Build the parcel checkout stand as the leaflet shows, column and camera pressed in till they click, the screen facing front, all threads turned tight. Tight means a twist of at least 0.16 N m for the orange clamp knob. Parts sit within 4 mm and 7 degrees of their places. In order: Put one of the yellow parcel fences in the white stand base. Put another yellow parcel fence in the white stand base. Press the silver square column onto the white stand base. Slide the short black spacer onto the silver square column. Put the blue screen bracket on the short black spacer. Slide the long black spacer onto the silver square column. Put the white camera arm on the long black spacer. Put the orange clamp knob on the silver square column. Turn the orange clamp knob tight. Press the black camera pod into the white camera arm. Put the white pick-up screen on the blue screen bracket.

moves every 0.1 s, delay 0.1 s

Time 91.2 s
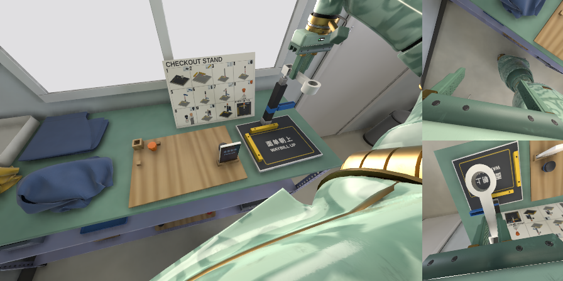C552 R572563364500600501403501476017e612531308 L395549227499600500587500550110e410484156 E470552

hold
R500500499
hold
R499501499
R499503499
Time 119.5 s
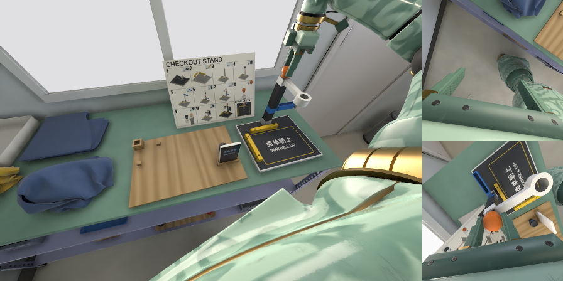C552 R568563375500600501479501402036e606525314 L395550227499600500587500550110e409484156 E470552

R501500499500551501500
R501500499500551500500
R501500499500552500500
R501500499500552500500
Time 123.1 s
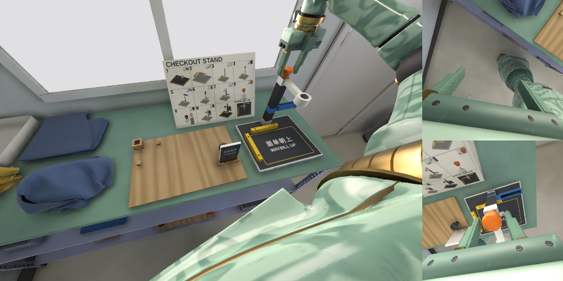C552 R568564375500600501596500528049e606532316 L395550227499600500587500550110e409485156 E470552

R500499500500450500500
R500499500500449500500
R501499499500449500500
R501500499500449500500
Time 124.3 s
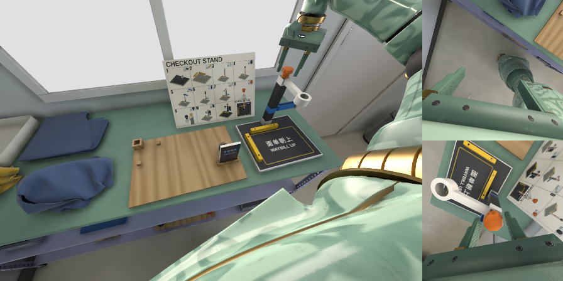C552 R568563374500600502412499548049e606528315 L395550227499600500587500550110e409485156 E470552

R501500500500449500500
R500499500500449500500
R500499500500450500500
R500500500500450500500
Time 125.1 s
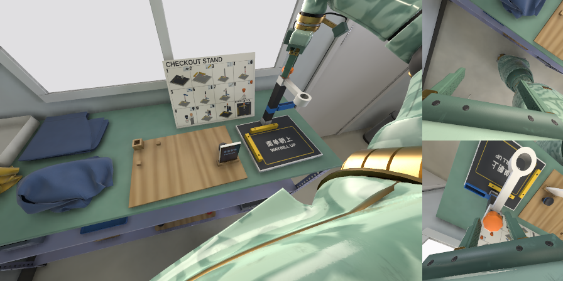C552 R568564375500600501452501412049e606527314 L395550227499600500587500550110e409485156 E470552

R501499500500450500500
R500499500500449500500
R500500499500453500500
R500500500500472500500
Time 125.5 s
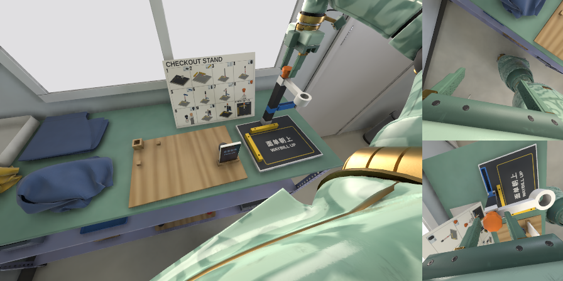C552 R568563375500600501527501404049e606525314 L395549227499600500587500550110e409484156 E470552

R500500500500490500500
hold
R500499499500501500460
R501499499500501500460
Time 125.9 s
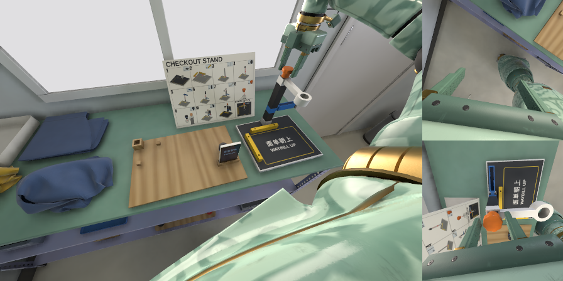C552 R568563375500600501543501410049e606525314 L395549227499600500587500550110e409484156 E470552

R501500500500500500460
hold
hold
hold
R500500499500522500500
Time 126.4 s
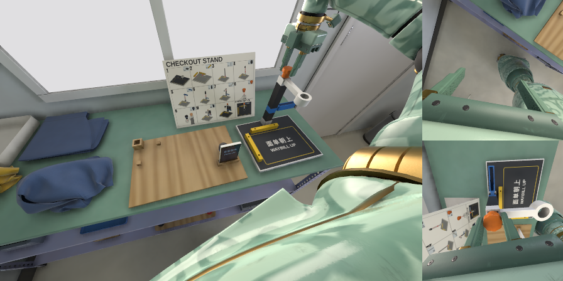C552 R568563375500600501543501410036e607525314 L395549227499600500587500550110e409484156 E470552

R500500499500544500500
R501500500500550500500
R501500500500550500500
R500500500501550500500
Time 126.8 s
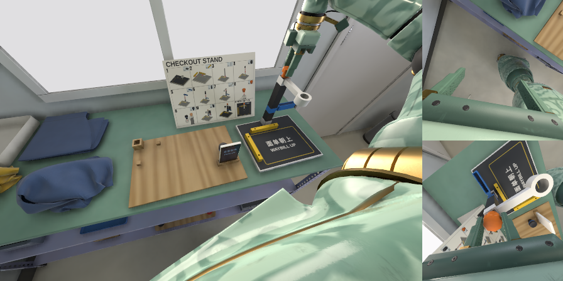C552 R568563375500600501472501404036e606526314 L395549227499600500587500550110e409484156 E470552

R500500500501551500500
R501500500500551500500e500499499
R501500500500550500500
R501500500500551500500
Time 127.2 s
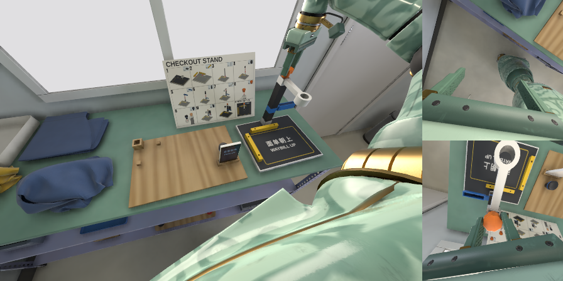C552 R568563375499600501418500443036e607526314 L395549227499600500587500550110e410484156 E470552

R501500500500551500500
R501500500500551500500
R501500500500551500500
R501500500500550500500
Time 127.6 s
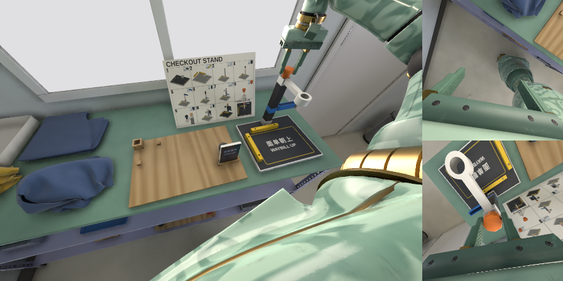C552 R568563374499600501402499518036e607527314 L395549227499600500587500550110e410484156 E470552

R501500500500551500500
R501500500500551500500
R501500500500550500500
R502500500500551500500
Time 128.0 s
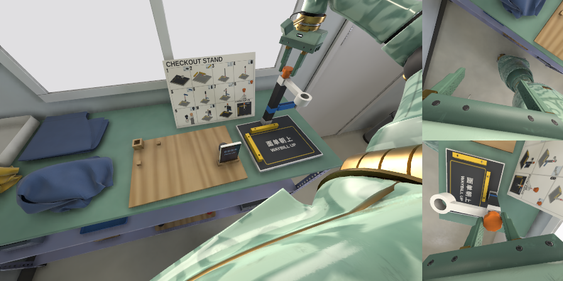C552 R568563374499600501443499582036e606529315 L395549227499600500587500550110e410484156 E470552

R502500500500551500500
R502500500500551500500
R502500499500550500500e500500500
R502500499500551500500
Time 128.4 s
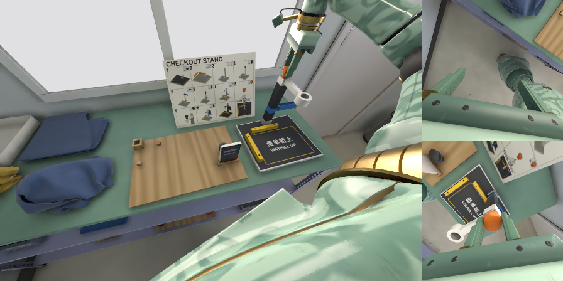C552 R568563375499600501518499598036e606530315 L395549227499600500587500550110e410485156 E470552

R502501499500551500500
R502501499500551500500
R502501499500551500500
R502501499500551500500
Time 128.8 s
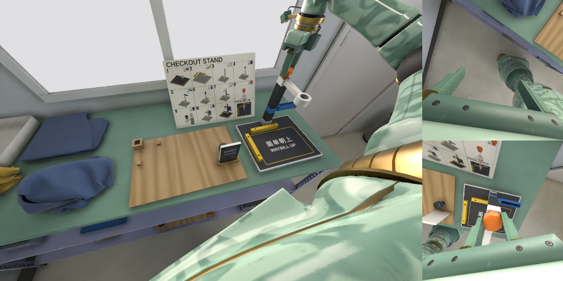C552 R568564375499600502582500557036e606531315 L395550227500600500587500550110e409485156 E470552

R501501499500547500513
R501501498500529500500
R501500499500509500500
hold
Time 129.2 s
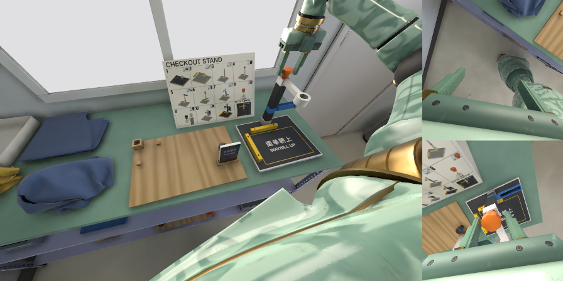C552 R568564375499600502600501505049e606533316 L395550227499600500587500550110e409485156 E470552

hold
hold
hold
R500499500500477500500
R500499500500455500500
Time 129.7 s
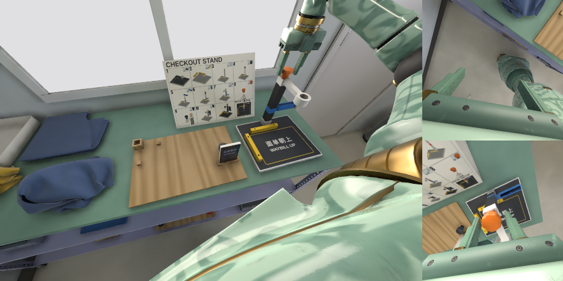C552 R568564375499600501600500505049e606533316 L395550227499600500587500550110e409485156 E470552

R500499500500448500500e501494499 Le500501500
R500499499500447500500
R500499499500447500500
R500500500500448499500
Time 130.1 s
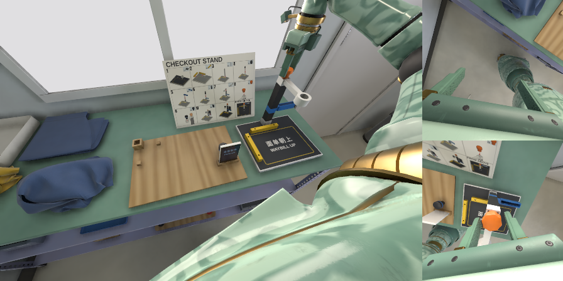C552 R568564375499600501569500572049e606531315 L395550227499600500587500550110e409485156 E470552

R500500500500448500500
R500500500500447500500
R501499500500447500500
R500499500500448500500
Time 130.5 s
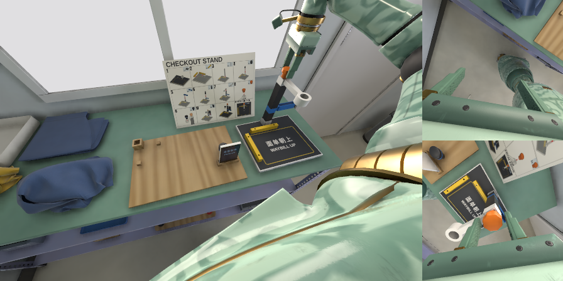C552 R568564375499600501495499600049e606530315 L395550227499600500587500550110e409485156 E470552

R500500500500448500500
R500499499501447500500
R500499499501447500500
R500499500500448500500e500494499 Le500501500
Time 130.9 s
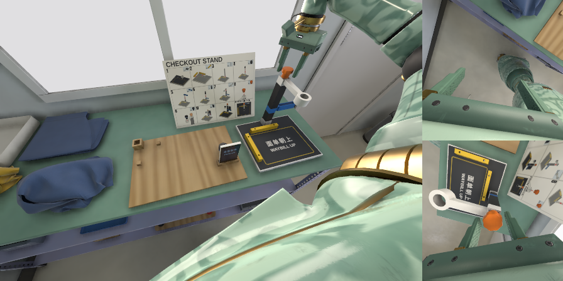C552 R568564375499600501424499565049e606529315 L395550227499600500587500550110e409485156 E470552

R500500500500448499500
R500499500500447500500
R501500500500448500500
R501499500500448500500
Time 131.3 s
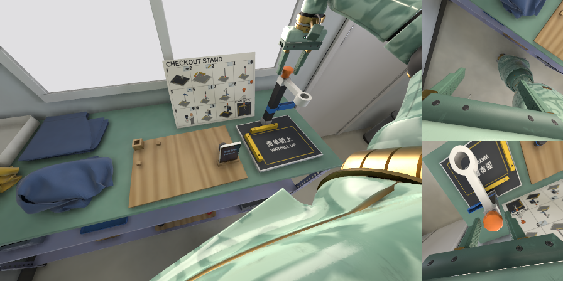C552 R568564375500600501401500489049e606527315 L395549227499600500587500550110e409485156 E470552

R500499499500447500500
R500500499500447500500
R500500500500448500500
R500499500500447500500
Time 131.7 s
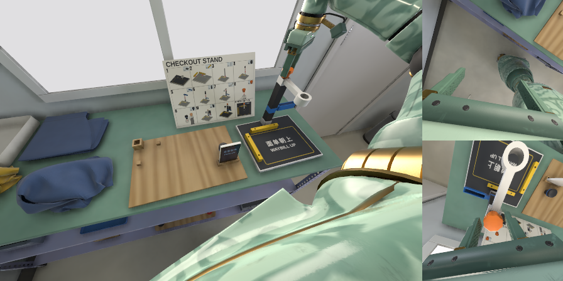C552 R568564375500600501440501420049e607526314 L395549227499600500587500550110e409485156 E470552

R500499500500447500500
R500500500500451500500e500495498
R500500500500470500500
hold
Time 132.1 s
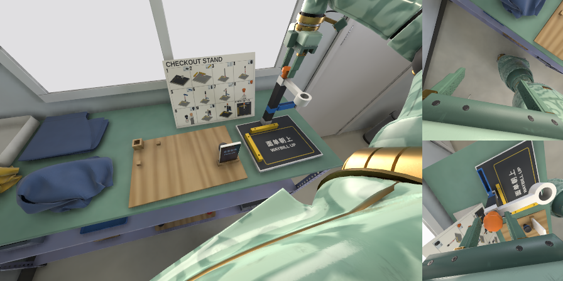C552 R568564375500600501515501401049e606525314 L395549227499600500587500550110e409485156 E470552

R501499499500499500500
R501499499500500500460
R500499500500501500460
R500500500500501500463
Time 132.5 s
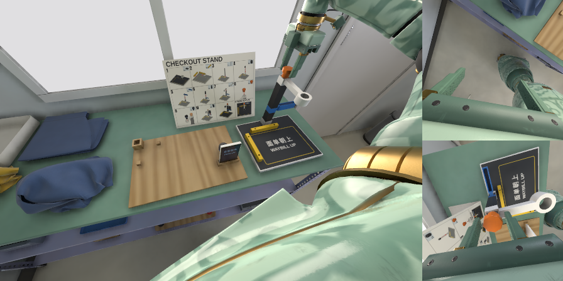C552 R569563375500600501524501403037e607524314 L395549227499600500587500550110e409485156 E470552

hold
hold
hold
R500500500500521500505
R500500500500543500500
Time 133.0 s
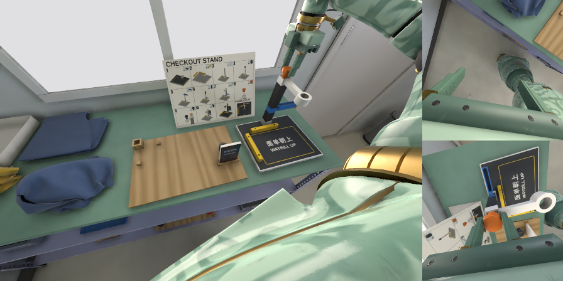C552 R569563375500600501523501403036e607524314 L395549227499600500587500550110e409485156 E470552

R500500500500550500500
R500500500500551500500
R500500500501551500500
R500499500501550500500
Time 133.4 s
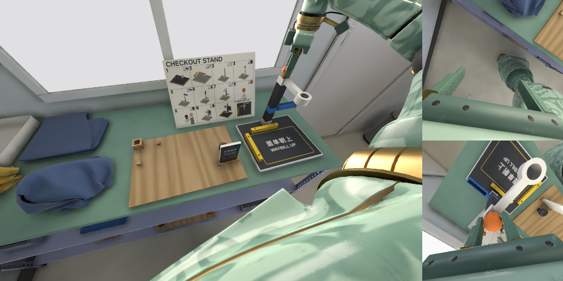C552 R568563375500600501453501412036e606526314 L395549227499600500587500550110e409485156 E470552

R500499501500551500500
R500499501500551500500
R501499501501550500500
R501499501501550500500
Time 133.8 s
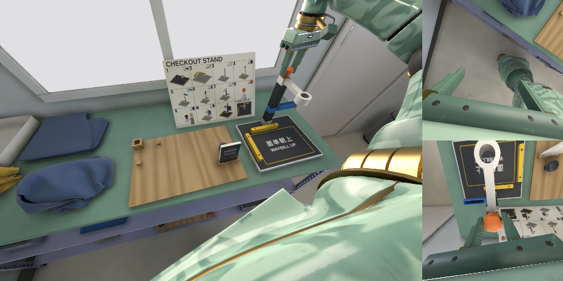C552 R568563374500600501405500470036e606527315 L395549227499600500587500550110e409485156 E470552

R501499501501551500500e500499499
R501499501501551500500
R502499501501550500500
R502499501500551500500
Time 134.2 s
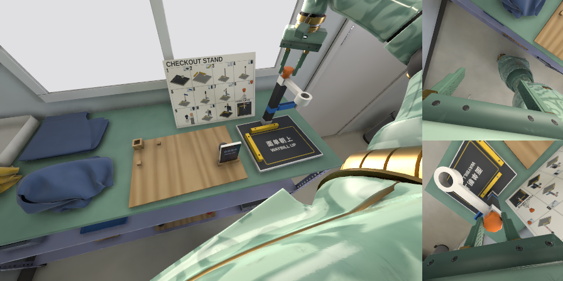C552 R568564374499600501411499546036e607528315 L395549227499600500587500550110e409485156 E470552

R502499501500551500500
R503499501501551500500
R503499500501550499500
R503499500500551499500
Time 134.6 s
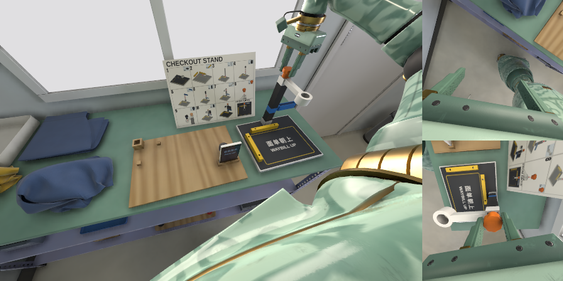C552 R568564374499600501470499595036e607529315 L395549227500600500587500550110e410485156 E470552

R503499500500551500500
R503499499500550500500
R503499499500551499500
R503499498500551499500
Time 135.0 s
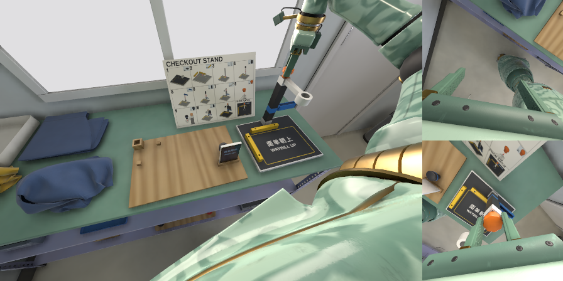C552 R568564375499600501545499589036e606530315 L395549227500600500587500550110e410485156 E470552

R503499498500551500500e501500500
R503499498500547500500
R503499497500529499500
hold
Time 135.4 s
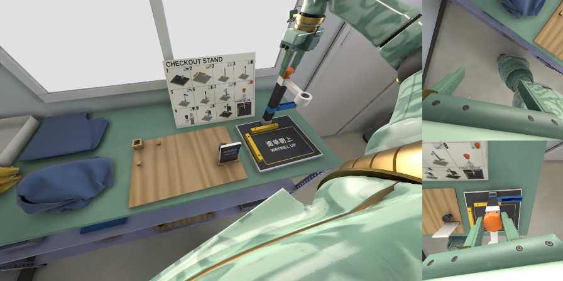C552 R568564375499600502594500534036e606531315 L395550227499600500587500550110e409485156 E470552

R502499498499503500500
hold
hold
R502499498500500500512
